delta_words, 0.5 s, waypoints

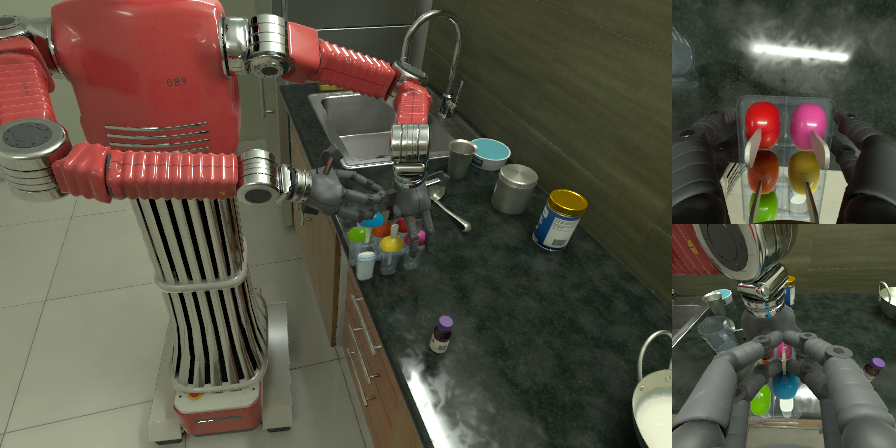R 90 496 657, 88 38 29, 30 1 -95, 0, tips 18 -7 146, 18 6 146, -18 8 146, -18 -8 147. L 183 632 715, 13 99 4, 33 0 -95, 97, tips 18 58 148, 18 -55 147, -18 -55 147, -18 58 147. Camera 1591, 2 65 76, 100 -3 0

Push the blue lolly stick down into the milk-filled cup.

R right 1 down 42 tipaway 0t500502499i500497499m500495498r500504498 L right 0 tipaway 0 close 15t500487501i500524500m500523500r500473500
